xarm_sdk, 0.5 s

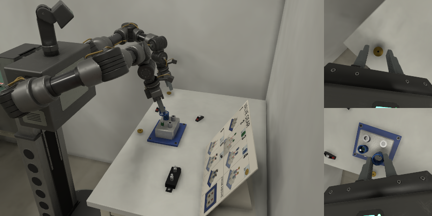R 497 125 161, 26 16 -95, 51 -86 0, 27. L 406 573 50, 25 18 -95, 59 -81 0, 44. Base. Camera 848 -981 830, -26 83 -50, 95 30 0
right.set_servo_cartesian([496.9, 124.9, 161.3, -179.7, -17.8, 30.4])
right.set_gripper_position(209)
left.set_servo_cartesian([406.3, 572.7, 49.7, -180.0, -18.1, 36.2])
left.set_gripper_position(336)
base.move(0.0, 0.0, 0.0)

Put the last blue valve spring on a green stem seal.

right.set_servo_cartesian([498.0, 124.3, 130.2, -179.7, -17.9, 30.4])
right.set_gripper_position(0)
left.set_servo_cartesian([406.5, 572.6, 50.1, -180.0, -18.1, 36.2])
